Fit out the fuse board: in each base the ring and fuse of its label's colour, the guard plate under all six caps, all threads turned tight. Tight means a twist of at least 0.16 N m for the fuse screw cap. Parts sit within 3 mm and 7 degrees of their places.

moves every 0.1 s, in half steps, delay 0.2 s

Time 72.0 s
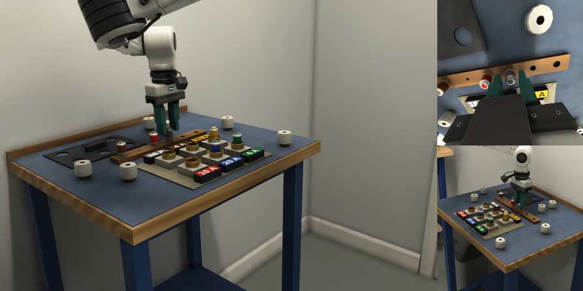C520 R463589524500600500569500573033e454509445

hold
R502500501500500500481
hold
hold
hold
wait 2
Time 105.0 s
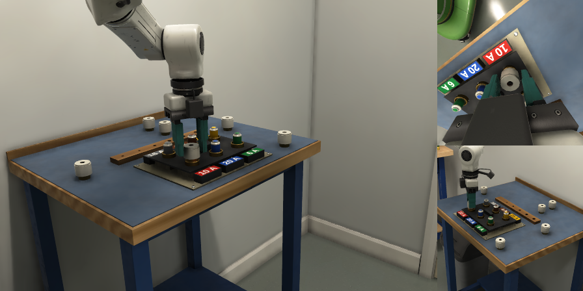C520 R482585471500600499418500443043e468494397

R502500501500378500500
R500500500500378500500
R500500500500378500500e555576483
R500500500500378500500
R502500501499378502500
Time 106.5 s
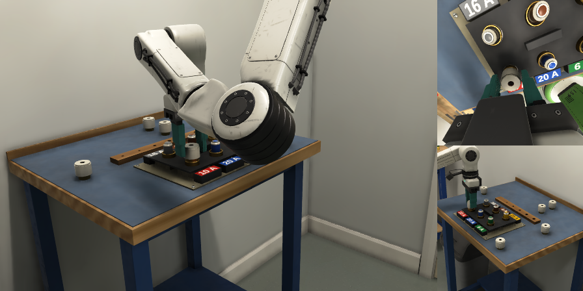C520 R482585471500600501568500573043e517552400

R500500500500378500500e503502502
R500500500500378500500e498500499
R500498500500378500500e497498501
R500498500500378500500e498498499
R500500500500386500482e498498499
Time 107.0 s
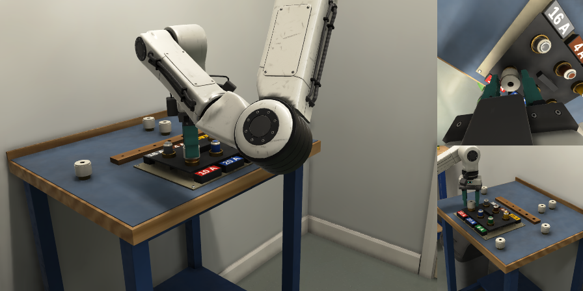C520 R482585471500600500475500597043e519555402

R502500501500428500500e498500499
R502500501500472500500
R500498500
hold
hold
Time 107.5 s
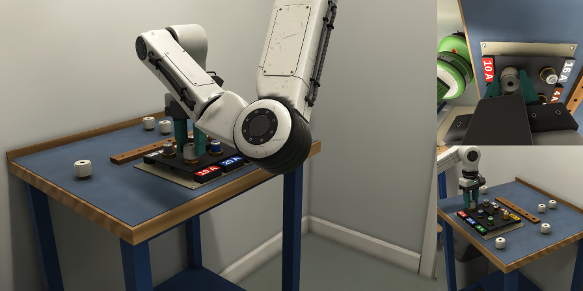C520 R482585471500600500414500552035e519555402

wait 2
R500500500500550500500
R500500500500600500500
R498500499500620500500
R498500499500622500500
R498500499499624502500
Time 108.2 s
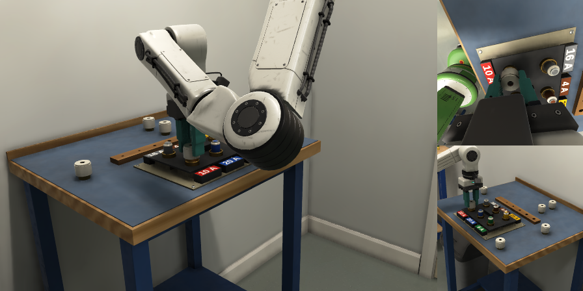C520 R482585472500600500437500578034e513549398

R498500499499624502500
R498500499499622502500
R500500500499622502500
R500500500500624500500
R500500500500624500500
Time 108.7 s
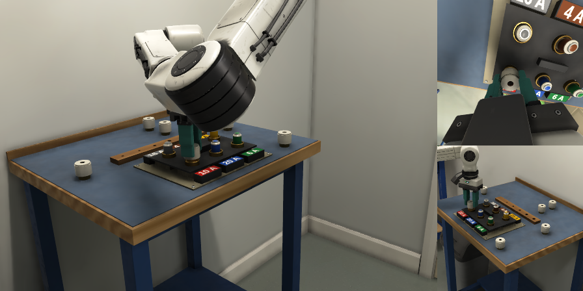C520 R482585471500600500541500591034e495530390

R500500500502622501500
R500500500502622501500e440416513
R500500500500622500500
R500500500500622500500
R500500500500622500500
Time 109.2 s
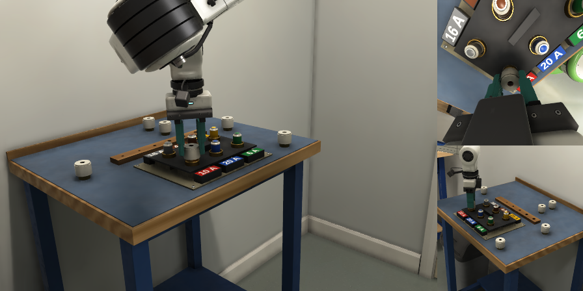C520 R482585471500600500600500502034e478510390

R500500500500622500500
R500500500502618501500
R500500500502612501500e479464521
R500500500499610502500e495496504
R500500500499610502500e501506498
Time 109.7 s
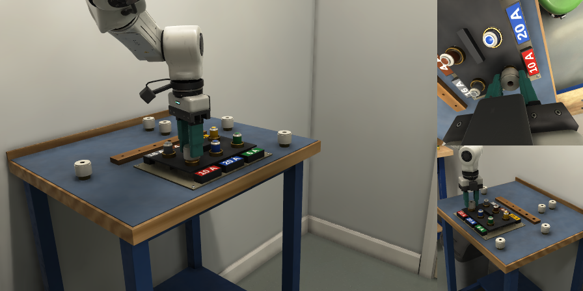C520 R482585471501600500547500412034e466491399

R500500500502610501500e502500501
R500500500502612501500e501498498
R500500500500592500510e502504497
R500500500500548500500
hold
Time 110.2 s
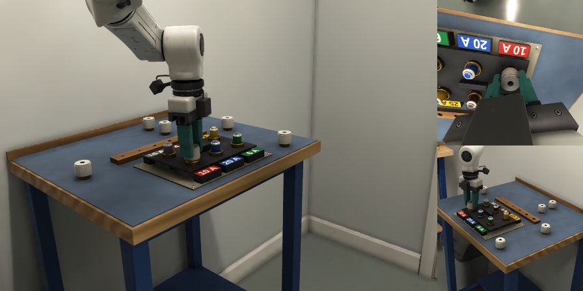C520 R482585471500600500450500413034e465490400

hold
hold
hold
R500498500500478500500
R500500500500432500500
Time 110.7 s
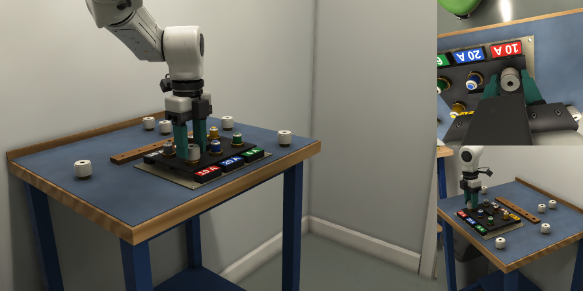C520 R482585471500600499433500426044e465490400

R500500500500394500500
R500500500500378500500
R500498500500378500500e552576467
R502500501500378500500
R502500501499378502500
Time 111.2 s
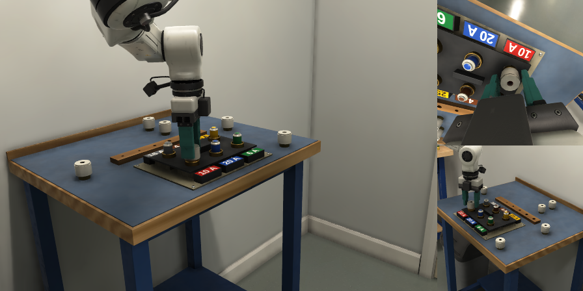C520 R482585471501600500504500400044e475505392

R500500500499378502500
R500500500500378500500
R500500500500378500500
R500500500500378500500e567580507
R500500500500378500500
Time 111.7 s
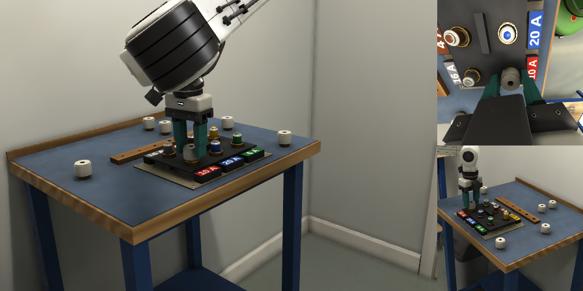C520 R482585471500600500587500450044e487521389

R500500500500378500500
R500500500498378499500
R500498500498378499500
R502500501500378500500e575572546
R500500500500378500500
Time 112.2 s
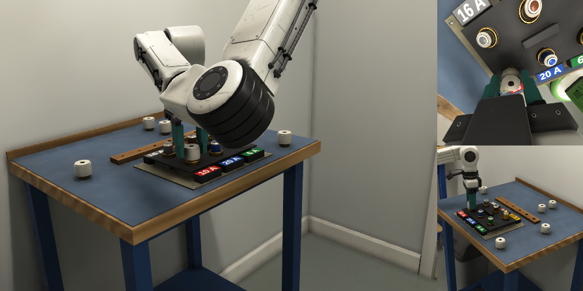C520 R482585471500600500583500556044e505541393

R500500500500378500500e554548544
R500500500498378499500e524522523
R500500500498378499500e503506506
R500498500500378500500e497500501
R502498501500378500500e498500499
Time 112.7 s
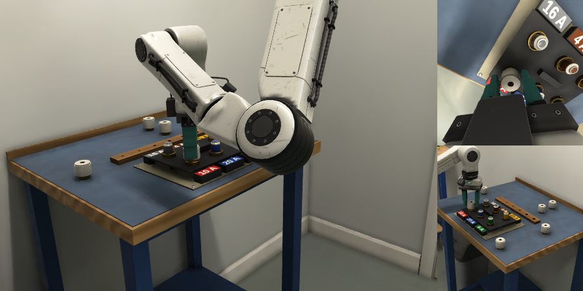C520 R482585471500600500474500597044e520555403

R502500501500378500500e498498499
R500500500500378500500e498498499
R500500500500376500500e498498499
R500500500500376500500e500498500
R500500500500400500481e500500500
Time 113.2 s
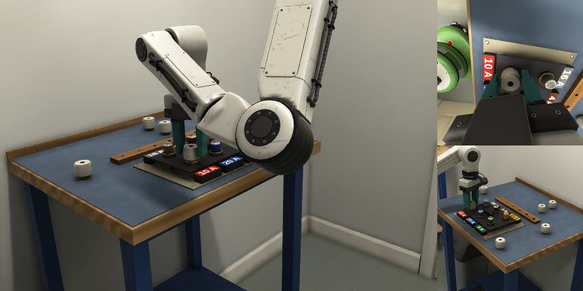C520 R482585471500600500405500530044e520555403

R500500500500446500500
hold
hold
hold
hold
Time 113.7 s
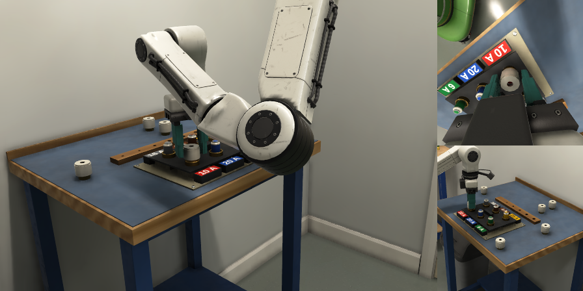C520 R482585471500600500407500462044e520555403

hold
hold
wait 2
R500498500500550500500e468470471
R500500500500600500500
R500500500500622500500
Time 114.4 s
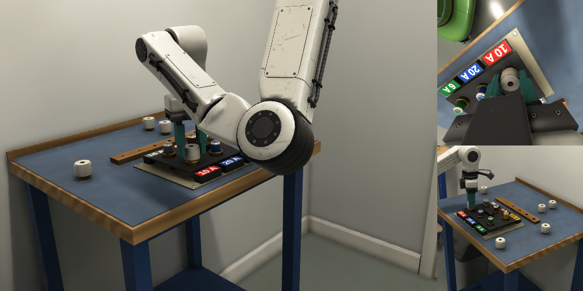C520 R482585471500600500403500474036e518553401

R498500499500622500500
R500500500500624500500e423424462
R500500500499624502500
R500500500499624502500
R500500500500622500500
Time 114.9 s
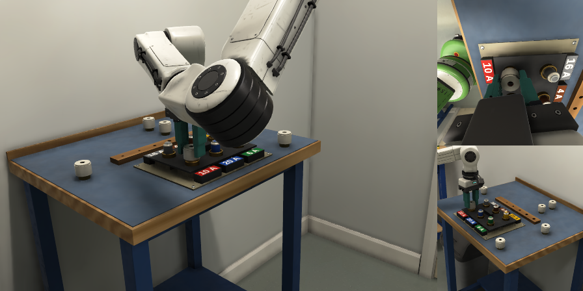C520 R482586471500600500426500567036e503539392

R500500500500622500500e431418492
R500500500502622501500
R500500500502622501500
R500500500502622501500
R500500500502622501500e444422522
